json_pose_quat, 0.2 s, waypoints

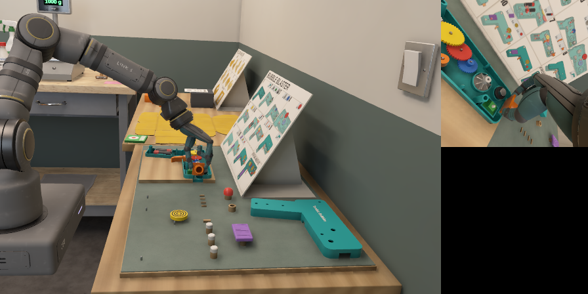R 466 223 56, -4 -20 -98, 100 1 -4, 16, tips 12 20 104, 13 58 105, 6 38 52. Base. Camera 402 -820 442, 11 95 -30, 99 -10 5
{"arm": {"position": [0.466, 0.223, 0.056], "rotation": [0.057, 0.700, 0.707, -0.084], "gripper": 0.016, "thumb": [0.012, 0.020, 0.104], "index": [0.013, 0.058, 0.105], "middle": [0.006, 0.038, 0.052]}, "base": [0.000, 0.000, 0.000]}

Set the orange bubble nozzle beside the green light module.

{"arm": {"position": [0.464, 0.219, 0.056], "rotation": [0.025, 0.712, 0.701, -0.038], "gripper": 0.001, "thumb": [0.015, 0.041, 0.098], "index": [0.016, 0.039, 0.098]}}
